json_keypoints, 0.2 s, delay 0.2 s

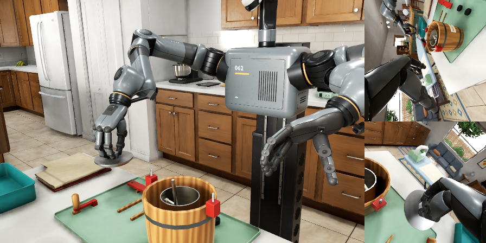R 650 -164 272, 0 0 -100, 98 19 0, 19, tips 17 28 123, 25 62 124, 6 65 125, -14 43 56. L 584 331 321, 69 15 -71, -21 98 0, 96, tips 17 13 122, 29 -106 123, 6 -107 125, -18 -107 121. Camera 1134 516 576, -73 -63 -26, -65 76 -3
{"right": {"points": [650.1, -164.1, 391.8, 631.3, -167.9, 271.8, 669.3, -160.5, 271.9], "thumb": [16.8, 28.2, 123.3], "index": [24.9, 62.2, 124.1], "middle": [5.6, 64.6, 124.7], "ring": [-13.6, 42.7, 56.1]}, "left": {"points": [500.8, 313.2, 405.7, 571.6, 387.6, 320.8, 595.8, 274.1, 320.7], "thumb": [16.9, 12.6, 122.0], "index": [29.1, -106.0, 123.5], "middle": [5.6, -106.9, 124.6], "ring": [-18.0, -107.0, 121.0]}}

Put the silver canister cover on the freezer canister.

{"right": {"points": [651.1, -57.3, 396.7, 639.6, -59.8, 276.7, 662.9, -55.0, 276.7], "thumb": [18.7, 46.6, 117.4], "index": [23.9, 54.1, 121.4], "middle": [5.6, 54.6, 120.8], "ring": [-13.4, 42.3, 56.2]}, "left": {"points": [501.3, 313.2, 405.1, 572.0, 387.6, 320.0, 596.2, 274.1, 320.0], "index": [29.1, -105.9, 123.5]}}
